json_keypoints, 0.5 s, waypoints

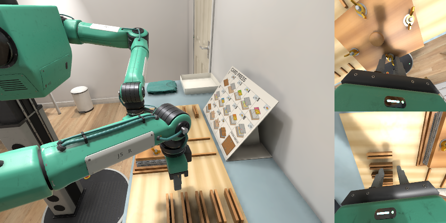R 585 -390 922, 0 1 -100, -14 99 1, 38. L 459 -149 898, 0 1 -100, -63 -78 0, 25. Base. Camera 575 -731 1360, 0 86 -51, 100 -5 -7
{"right": {"points": [585.1, -390.9, 1041.5, 589.5, -418.6, 921.3, 581.4, -361.0, 921.8]}, "left": {"points": [458.9, -149.5, 1017.5, 444.6, -166.6, 897.4, 473.2, -131.2, 897.6]}, "base": [0.0, 0.0, 0.000]}

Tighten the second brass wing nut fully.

{"right": {"points": [585.2, -390.7, 1041.5, 589.6, -418.5, 921.3, 581.5, -360.8, 921.7]}, "left": {"points": [458.9, -148.8, 1018.3, 439.8, -146.0, 898.4, 477.8, -151.6, 898.3]}, "base": [-0.2, -0.1, 0.000]}
